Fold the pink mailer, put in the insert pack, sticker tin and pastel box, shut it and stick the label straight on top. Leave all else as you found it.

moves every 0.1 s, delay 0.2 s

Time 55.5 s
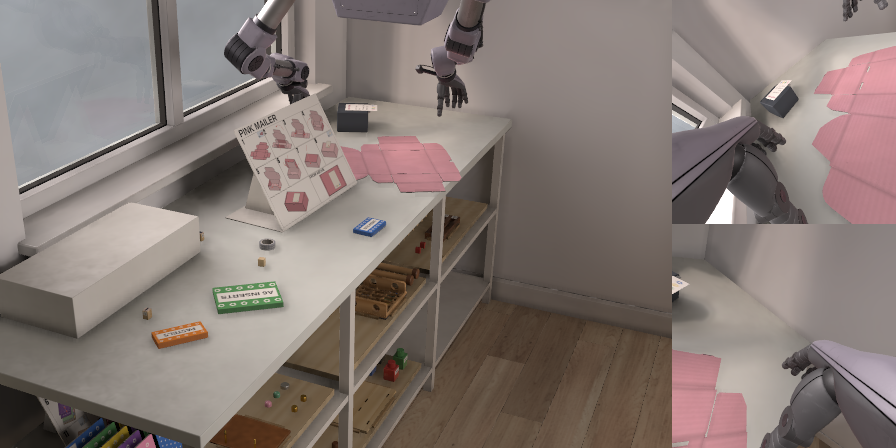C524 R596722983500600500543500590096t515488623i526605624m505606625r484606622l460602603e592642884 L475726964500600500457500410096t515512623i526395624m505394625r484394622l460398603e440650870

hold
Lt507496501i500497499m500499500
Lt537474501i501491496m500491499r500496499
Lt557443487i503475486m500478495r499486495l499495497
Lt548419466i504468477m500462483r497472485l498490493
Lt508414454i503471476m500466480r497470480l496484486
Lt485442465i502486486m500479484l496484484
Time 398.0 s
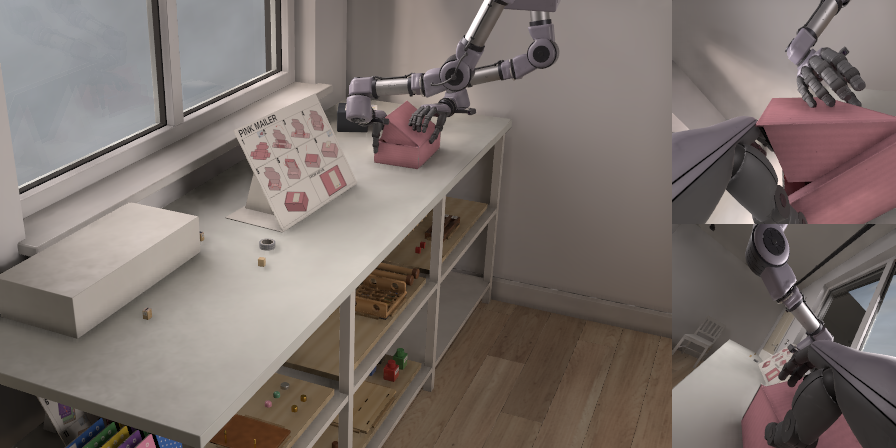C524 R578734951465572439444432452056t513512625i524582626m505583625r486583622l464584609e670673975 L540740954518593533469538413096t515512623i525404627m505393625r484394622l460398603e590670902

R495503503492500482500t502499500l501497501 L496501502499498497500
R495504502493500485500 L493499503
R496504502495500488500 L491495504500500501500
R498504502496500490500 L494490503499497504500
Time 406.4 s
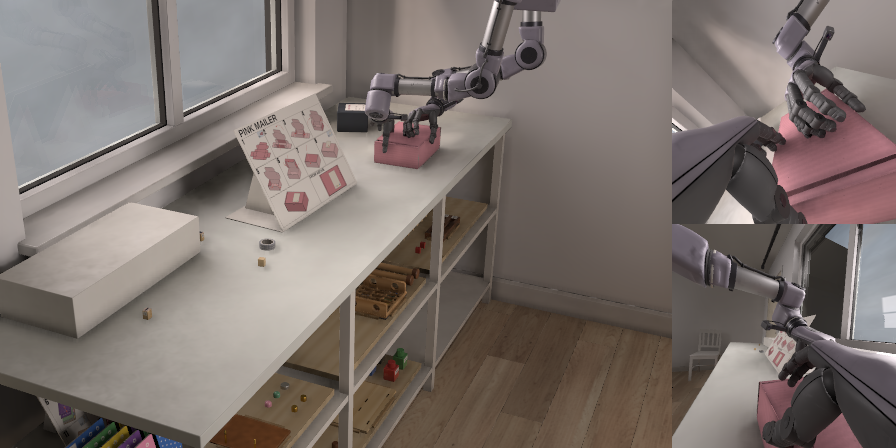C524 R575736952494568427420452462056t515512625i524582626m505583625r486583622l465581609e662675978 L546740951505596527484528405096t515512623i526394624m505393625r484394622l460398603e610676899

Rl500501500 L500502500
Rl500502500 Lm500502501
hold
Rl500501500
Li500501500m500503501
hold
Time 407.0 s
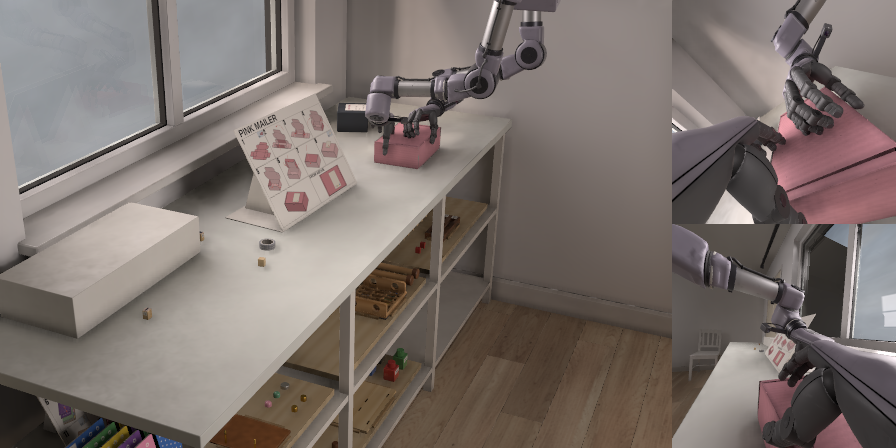C524 R576736952494568427420453463056t515512625i524582626m505583625r486583622l464583609e662675978 L546741952505596528484529406096t515512623i526395624m505393625r484394622l460398603e610676899

hold
hold
hold
Lm500504500
hold
Lm500504501
hold
hold
L500502500
Lm500504501
hold
Lm500505501
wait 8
Lm500506501
hold
hold
Lm500506502
hold
hold
hold
hold
hold
Lm500506501
hold
hold
hold
hold
hold
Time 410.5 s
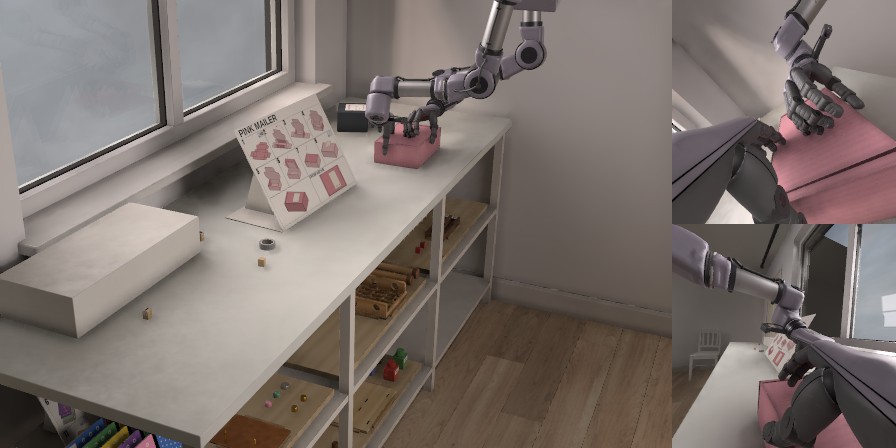C524 R576736952494568427420453463056t515512625i524582626m505583625r486583622l464583609e662675978 L546741952505596529483529406096t515512623i526395624m505393625r484394622l460398603e610676899

hold
hold
hold
hold
hold
hold
Lm500506500
hold
hold
hold
hold
Li500499500
Lm500506502
hold
Li500501500m500507502
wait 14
R501498500500500501500t500499500l500501500 L500501499
R506490503501500503500 L500494498
R511482507503499505500t500498500i500502500m500502500r500502500l500502500 L501487496499499500500t500497501i500502501m500509501r500502500l500501501
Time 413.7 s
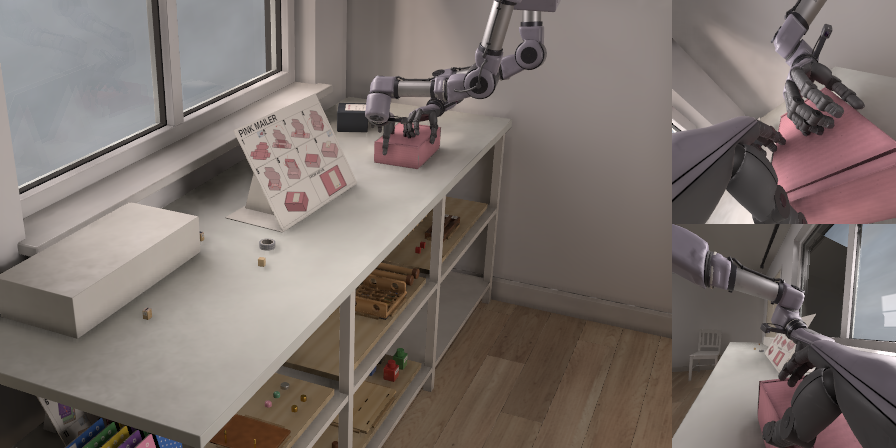C524 R576736952494568427420453463056t515512625i524582626m505583625r486583622l464583609e662675978 L546741952505596529483529406096t515512623i526395624m505394625r484394622l460398603e610676899

R512481513505499510500 L505482492503497499500t500499501i500500501m500502500r500501500l500501500
R510486519507498515500t500498500i500502500m500502500l500501500 L509483486508496499500t500497501i500502501m500498499r500502500l500501501
R509489521508498517500t500498500i500502500m500502500r500502500l500501500 L511484482511495499500t499500500i500501500m500494499r500500499l500499500
R509489522508498518500t500497500i500502500m500502500r500502500l500502500 L513486480512494498500t500499500i500501500m500497499r500501500
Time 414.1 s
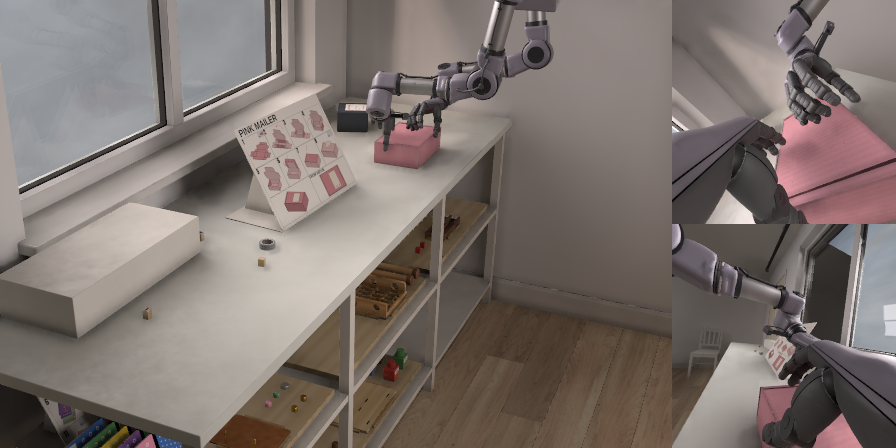C524 R579730956487571431426447459059t515510625i524584626m505584625r486585622l464585609e670674979 L547735949504595531486531406096t515511623i526395625m505401626r484395622l461400604e614677894

R509489522508498518500i500502500m500502500r500502500l500501500 L517489480512494498500l500501500
R508490523508498518500t500497500i500503500m500503500r500503500 L521491480512495499500t500499500i500498499m500501500r500501500
R503490526508498517500t500497500i500503500m500503500r500503500l499503500 L526494481513496499500r500501500l500501500
R494491530508497515500t500497500i500503500m500503500r500503500 L528498482513496499500t500498501m500502500r500501500
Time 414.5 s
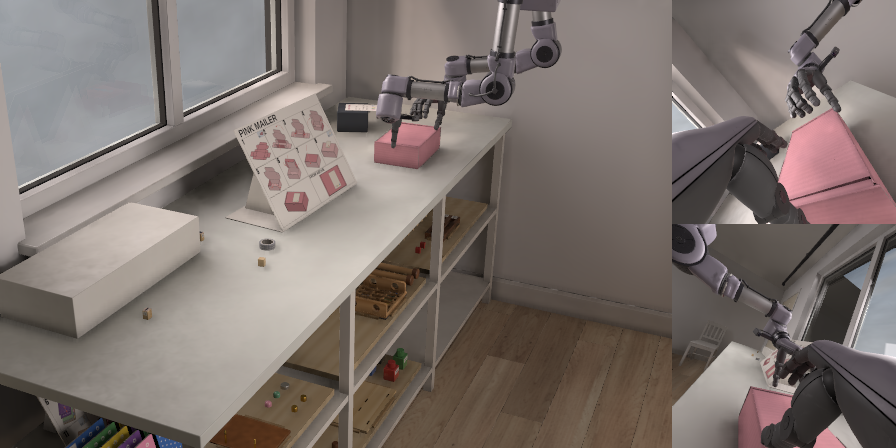C524 R582725965470573439443435450064t515507625i524587626m505587625r486587622l464586609e678674987 L553730942503589546494546411096t515510624i525401626m505397625r484396622l461401605e623676878

R477493534506495510500t500496500i500504500m500504500r500504500l499504499 L530500484512496499500i500497499r500502500
R462496535504493504500 L531502487511496499500i500496499
R452498532502492500500t500495500i500504500m500504500r500504500l499504499 L526504496508497500500t500498500i501495498l499497499
R450501529502492499500m500503500 L523507504506497500500t500492502i500499500m500502501r500501500
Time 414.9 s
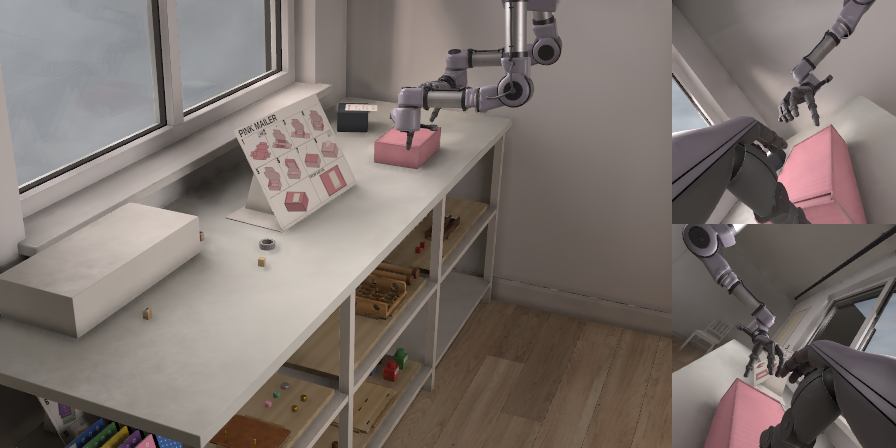C524 R577722978461573444458431441073t515503625i525591626m505591625r485591622l463591608e672675999 L565728936501580560499560420093t515508624i525402627m505399625r484398622l462405606e633673865

R450503520501492499500t500495500i500504500m500505500r500505500l499504499 L520509512504498500500t500499500i500499499m500501500
R450507513501492499500i500503500 L518510514503498500500t500497500i500498499m500501500
R462515504501494500500t500496500i500504500m500504500r500504500l499504498 L511510513t500490501i500502501m500503500
R476523500501496500500i500503500m500503500r500503500 L506510513t500501500i500501500m500500499
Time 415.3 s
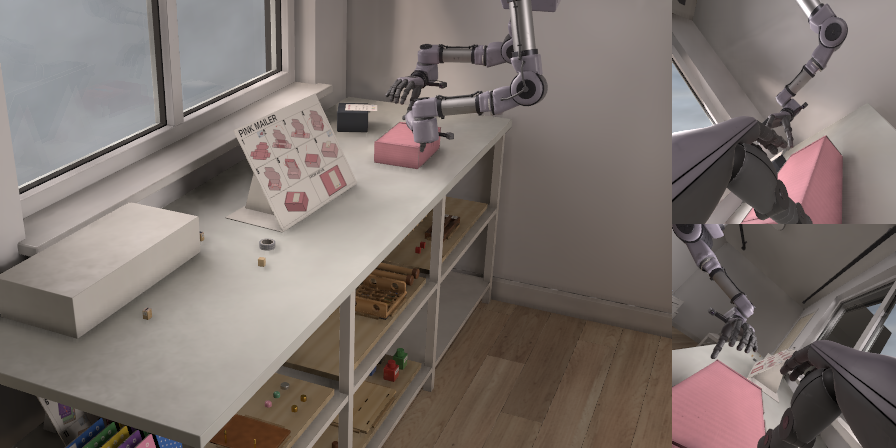C524 R556723988468574441465433435084t514497625i525596626m505596626r485596622l462594607e645675999 L574731938498575566502566425089t515504625i525401626m505400626r484399622l461402605e640673867

R492530496i500502500 L501510512t500506499i500500499m500499500
R500530495t501499500 L497510512i500499499
R507521497 L491506507500499500500
R512508500500501500500 L488502502
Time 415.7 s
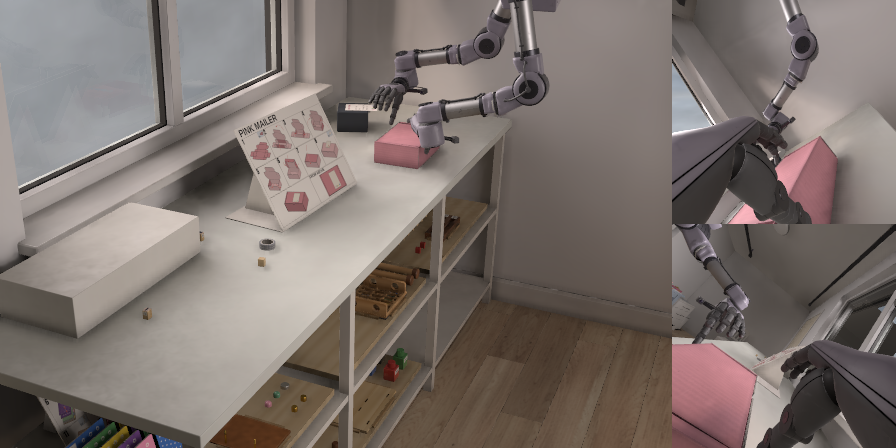C524 R548733988471574439468433433090t514494625i525599626m505599626r485600622l461597606e630671999 L576735943497574567503567426089t515504625i525401625m505400625r484400622l461402605e639674873

R518502501500503500500 L482500498500499500500
R523501501500504500500 L476500498500498500500
R527500501500505500500 L472500498500497500500t499500500
R530500501500505500500 L470500500500497500500
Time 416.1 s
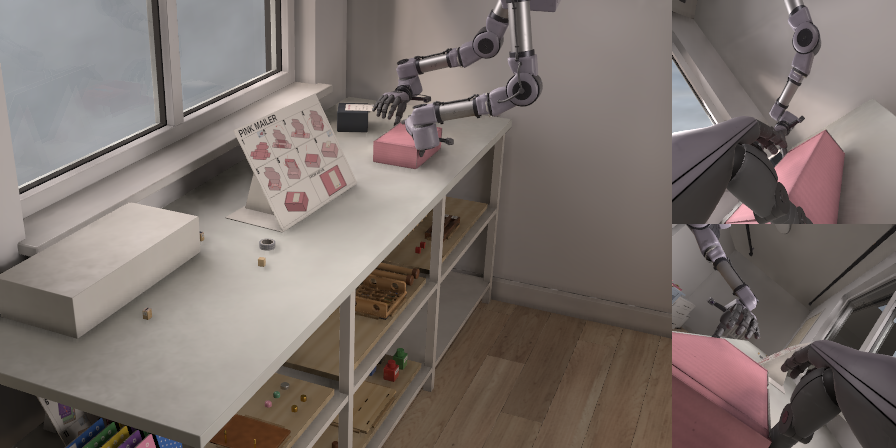C524 R553736988469574440466433434091t515493625i525599626m505600626r484600622l461597606e638674999 L569736944496574567504567426092t516507624i525400625m505400625r484400622l461402605e634675874

R533500498500505500500 L468500503500497500500
R534500494500505500500t500501499 L466500506500497500500t499499500
R535500489499504500500 L465500510500497500500
R533500485499504500500 L466500514500497500500
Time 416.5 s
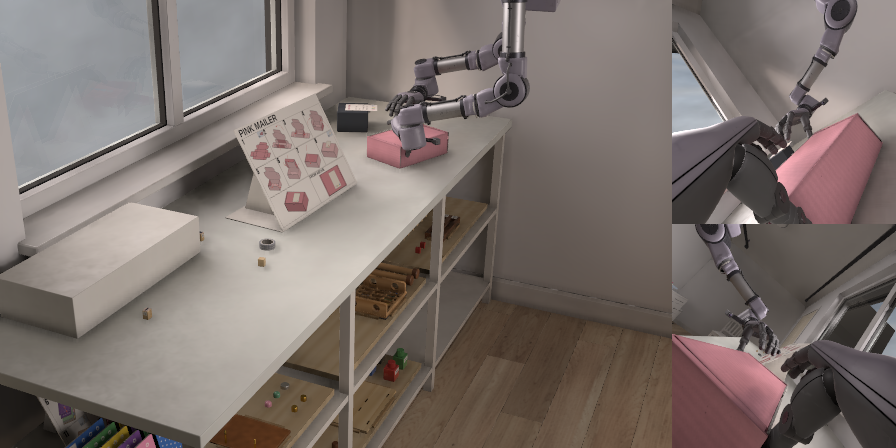C524 R566736988466575443462433436091t515493625i525599626m505600626r484600622l461597606e656676999 L557736945494574567507567426092t515507624i525400625m505400625r484400622l461402605e623676876

R530500481 L469500520500497500500
R527500478t501499500 L472500522499497501500
R524500475 L475500525499496501500
R520500474 L478500526500496500500
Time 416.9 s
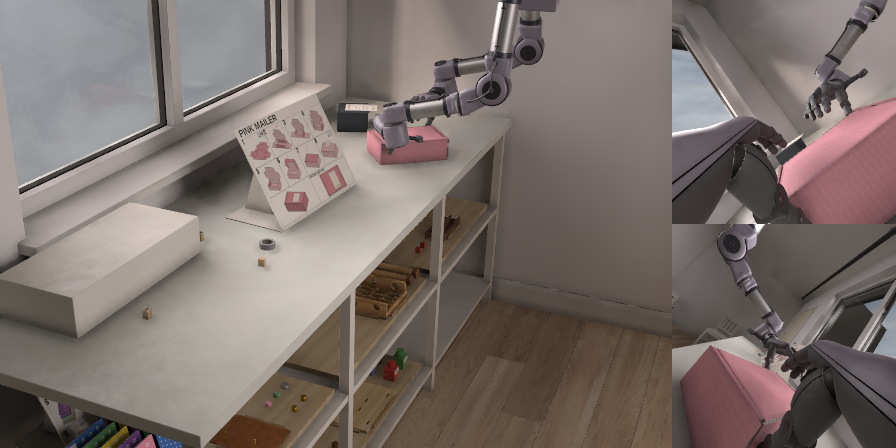C524 R579736981463574444459433438091t514494624i525599626m505600626r484600622l461597606e670676999 L543736951492574567510567427092t515507624i525400625m505400625r484400622l461402605e612676883

R517501474 L482500526500497500500
R514500473t501501501 L485499526500497500500
R510500476 L490499524
R506500478 L494500522500498500500
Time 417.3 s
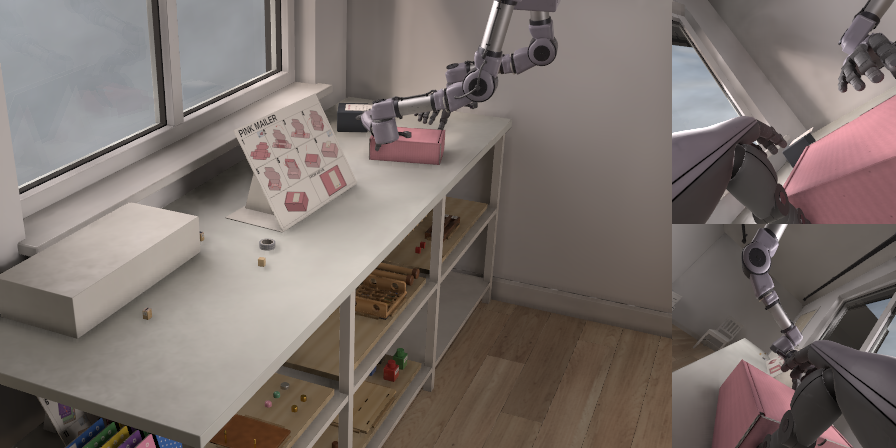C524 R587736969463574444459433438092t515493624i525599626m505600626r484600622l461597606e677674992 L534736963488574566514567427092t515507624i525400625m505400625r484400622l461402605e606675892

R504500480 L495500520500498501500
R503500482 L496500518
R503500488 L497500512500499500500
Rt500501501 Lt501499501
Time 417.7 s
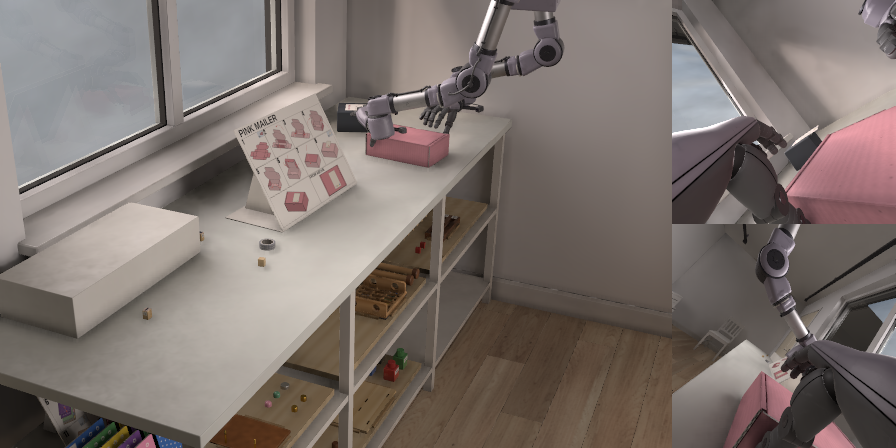C524 R590736962463574444459433438092t516493624i525599626m505600626r484600622l461597606e679673985 L532736970486574566515567428092t514507624i525400625m505400625r484400622l461402605e603674898

hold
Rt499502501
R500498501 L500498499
R502486504 L497486496t501499500
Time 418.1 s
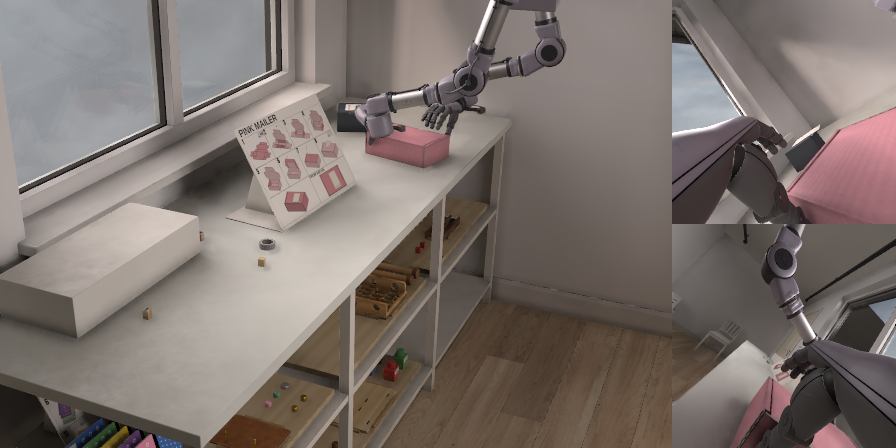C524 R590736960463574444459433438092t515493625i525599626m505600626r484600622l461597606e679673983 L531736973486574566516567428092t515507625i525400625m505400625r484400622l461402605e603674899

R505472507 L495472493
R506460506 L495460493t500501500
R503457504500501500500t500500499m500499500l499503499 L497455493t500502500i500499500m500499500r500499500
R498469505499505501500t500501500i500499500m500501500r500497500l500501500 L500454486499504500500
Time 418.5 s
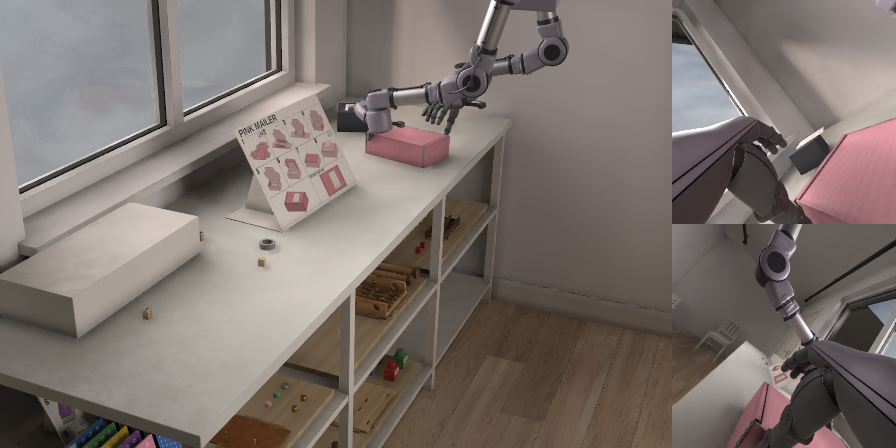C524 R592726962463574444459433438090t515495625i525599626m505600626r484600622l461597606e685671983 L530727970486574565516567427091t515506625i525400625m505400625r484400622l461402605e607675898

R493485507498509502500t500507502i500496501m500497500r500495499l501497502 L504459477497507500500t500502500i500498500m500498500r500498500l500499499
R491496509498511503500t500501500i500500499m500499500r500501500l500501499 L505462471496509500500
R491497509498512503500t500502499i500498499m500496500r500499500l500501500 L506462471497510500500i500498500m500498500r500498500l500498499
R492497509498512503500t500502499i500498500m500495500r500496500l500498501 L506463472497510500500t500501500m500498500l500500501
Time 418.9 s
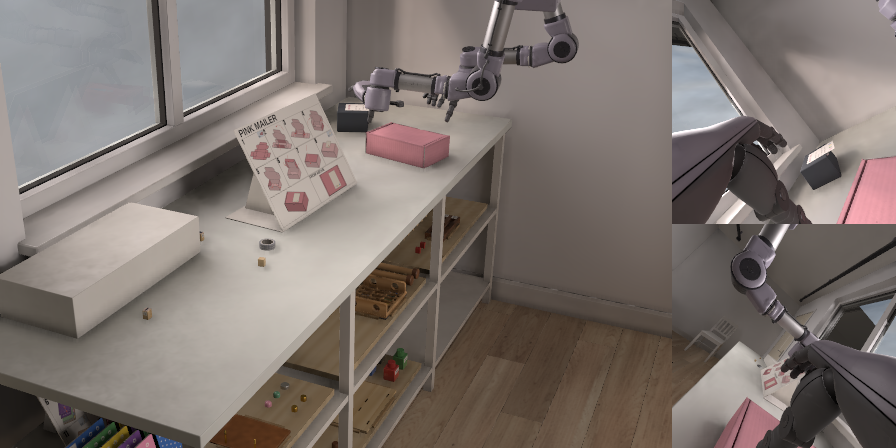C524 R590718964457573446455432443085t515498626i525597626m505598625r485596622l461597606e690669983 L530711964490576564511565425095t515508624i526398625m505398625r484398622l461402605e611676891

R492497509498512503500i500495500m500494500l501495503 L507462471497511499500t500502500i500499500
R492497509498512503500t500503500i500495500m500495500r500496500l501494503 L506463472497510499500i500499500m500498500r500498500l500499499
R491497509498512503500t500505500i500495500m500495500r500495500l501493503 L505462471497510499500t500502500
R491496509498512502500t500508500i500496500m500495500 L506463471497510500500t500503499i500498499m500498499r500498500l499495498
